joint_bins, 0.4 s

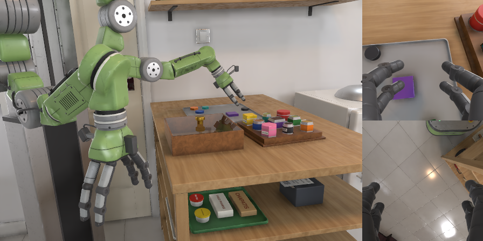R joints 10 -23 73 66 114 155 13, 451 -266 927, 0 0 -100, -1 100 0, 126, tips 18 -74 147, 18 74 147, -18 74 147, -18 -74 147. L joints 65 -21 85 37 45 -86 81, 380 649 943, 49 30 -82, 53 -85 0, 57, tips 18 37 146, 18 -37 146, -18 -37 146, -18 37 147. Torso joints 730. Base. Camera 830 -648 1226, -49 83 -27, 87 50 -4

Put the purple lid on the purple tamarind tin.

128 128 128 128 128 128 128 255 128 128 128 128 128 128 128 128 128 128 128 128 140 142 106 119 117 152 122 116 128 128 128 128 128 128 128 128 128 128 128 128 128 128 128 128
